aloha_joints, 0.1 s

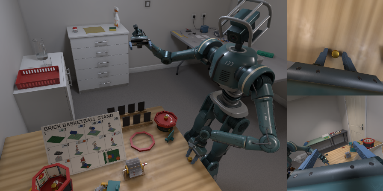R joints 58 38 -6 75 -63 88 -44, 542 -254 1313, 21 97 -7, 97 -22 -5, 110. L joints 18 50 -55 110 -152 69 58, 385 243 782, 30 1 -95, 7 -100 1, 46. Torso joints 473. Base. Camera 949 878 1789, -30 -77 -57, -94 34 3
[0.310, 0.877, -0.959, 1.921, -2.650, 1.197, 1.021, 0.42, 1.015, 0.671, -0.105, 1.311, -1.094, 1.539, -0.774, 1.00, 0.473, 0.000, 0.000, 0.000]

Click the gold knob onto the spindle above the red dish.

[0.312, 0.879, -0.958, 1.921, -2.646, 1.198, 1.019, 0.06, 1.015, 0.671, -0.105, 1.311, -1.094, 1.539, -0.774, 1.00, 0.473, 0.000, 0.000, 0.000]
